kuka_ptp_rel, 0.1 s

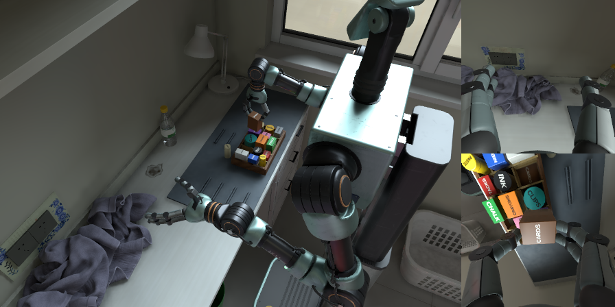R joints 9 29 99 29 -107 18, 454 -382 177, 0 0 -100, 97 -23 0, 49, tips 0 -33 145, 12 33 146, -12 33 147. L joints -29 6 138 -3 -30 98, 482 246 354, 98 0 -19, 0 -100 0, 126, tips 0 75 145, 12 -74 147, -12 -74 147. Torso joints 850. Base. Camera 48 699 1210, 29 -60 -74, -90 -43 -1

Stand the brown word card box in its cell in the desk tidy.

R: PTP_REL {A1 0.51, A2 -4.66, A3 1.10, A4 -4.66, A5 -1.86, A6 -3.98}
R: GRIP(34.1)
L: PTP_REL {A1 0.01, A2 0.05, A3 -0.02, A4 -0.02, A5 0.00, A6 0.07}
